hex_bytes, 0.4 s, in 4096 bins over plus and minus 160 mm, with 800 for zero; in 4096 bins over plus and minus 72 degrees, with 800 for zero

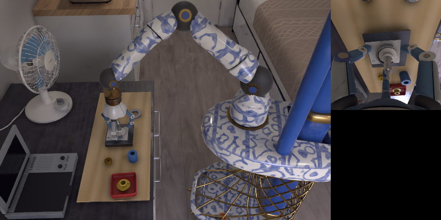R -197 856 797, -1 100 -1, 84 0 -55, 77, tips 0 -46 147, 40 23 146, -41 24 146. Base. Camera 911, -1 69 73, 100 1 0

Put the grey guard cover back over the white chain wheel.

7FD7FE7978008008007AE80080080080080080080C7F8803800800800
